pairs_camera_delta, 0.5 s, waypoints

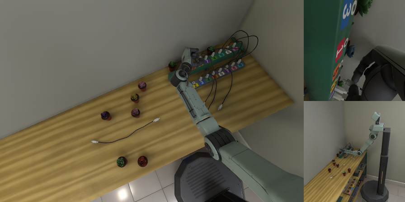R 287 -261 872, 90 -25 36, -39 -83 40, 0, tips 23 41 129, 26 66 132, 8 54 74, -14 52 66. Base. Camera 840, -11 -37 -92

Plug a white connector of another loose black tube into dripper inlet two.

position x=+2 y=+8 z=+14 grip=+1 thumb thumb_x=+1 thumb_y=+11 thumb_z=-5 index index_x=+1 index_y=-14 index_z=-10 middle middle_x=+0 middle_y=+0 middle_z=+1 ring ring_x=+0 ring_y=+0 ring_z=+0 | base forward=+0 left=+0 turn_left=+0.0
